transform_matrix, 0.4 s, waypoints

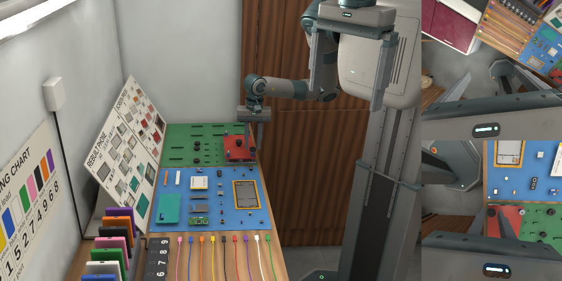R 151 -450 81, 0 0 -100, 72 -69 0, 36. L 500 154 562, 0 0 -100, 0 -100 0, 128. Base. Camera 1152 577 843, -54 -70 -46, -79 62 -2
right matrix: 0.690 0.724 -0.002 0.151 0.724 -0.690 -0.002 -0.450 -0.003 0.000 -1.000 0.081; gripper: 0.036
left matrix: 1.000 0.001 -0.002 0.500 0.001 -1.000 -0.001 0.154 -0.002 0.001 -1.000 0.562; gripper: 0.128
base: 0.000 0.000 0.000

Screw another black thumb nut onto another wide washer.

right matrix: 0.462 0.887 -0.007 0.167 0.887 -0.462 -0.002 -0.503 -0.005 -0.005 -1.000 0.130
left matrix: 1.000 0.001 -0.001 0.499 0.001 -1.000 0.000 0.153 -0.001 0.000 -1.000 0.562
